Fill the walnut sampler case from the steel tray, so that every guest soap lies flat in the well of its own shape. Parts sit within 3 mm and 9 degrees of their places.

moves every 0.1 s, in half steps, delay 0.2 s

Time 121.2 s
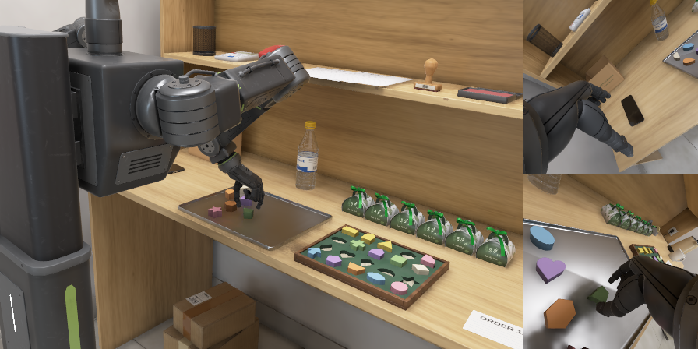C519 R497626553500600500600500491022t512515605i512563606m506537562r492534555l482532550e512533513 L402565606500600499434499425081t513510603i518411604m503410605r489410602l476412586e327552556

Rt500504500i500493500
Rt500504500i500493500
Rt500504500i500493500
Rt501502500i501496499
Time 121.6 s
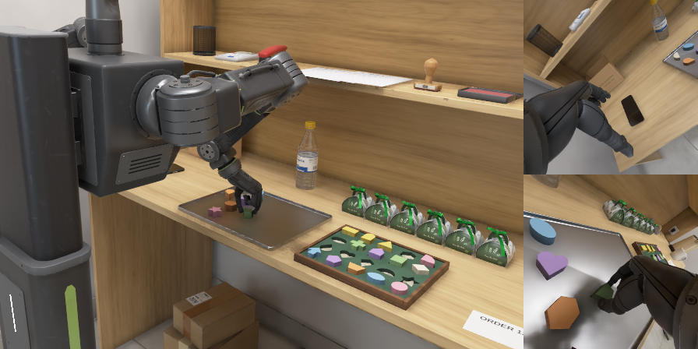C519 R498629553500600500600500491014t512520605i512555606m506537562r492534555l482532550e512535513 L402565606500600499434499425081t513510603i518411604m503410605r489410602l476412586e327552556

Rt501506498i501492497m500500499r500500499l501501499
R499498498t501507498m500500497r500500497l501501498
R499484498t500509498i501492498
R501468497m500500497r500500498l500500498
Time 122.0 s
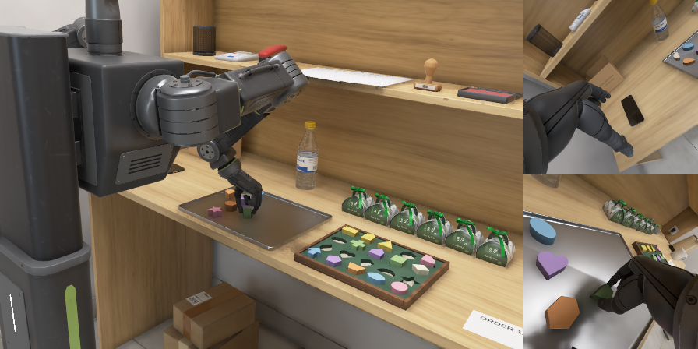C519 R497629553500600500600500491013t513520604i513553605m506537560r492534553l482533548e512535513 L402565606500600499434499425081t513510603i518411604m503410605r489410602l476412586e327552556

R510456490500494500500m500500497r500500498l500500498
R522454478500486500500r500500498
R547460457500466500500m500500498r500500498l500501498e541438458
R574468435500446500500r500501498e562436435
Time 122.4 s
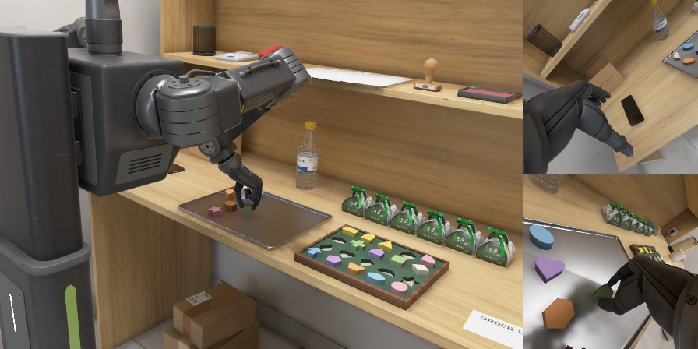C519 R499623552500600500600500494012t512520604i513553606m506537557r492534551l482533546e514530511 L402565606500600499434499425081t513510603i518411604m503410605r489410602l476412586e327552556

R597478415500430500500m500500499e596446397
R609484401498420501500e621468357
R613490395498416501500e637500312
R612492393498414501500e631524269
